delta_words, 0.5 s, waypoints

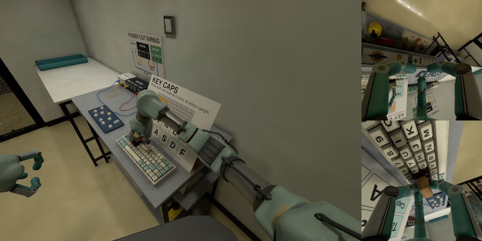R -200 470 508, -37 89 26, -92 -40 4, 14, tips 0 -13 144, 21 12 146, -7 -4 140. L -442 400 259, -11 84 54, -98 1 -21, 25, tips 0 21 133, 18 -10 133, -17 -10 133. Base. Camera 535, 0 60 80, 100 0 0

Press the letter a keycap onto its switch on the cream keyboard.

R left 15 up 38 away 1 tipaway 0 close 14t501510495i470478477m525504484 L left 1 open 1t500500500i500500500m500500500 B500500500
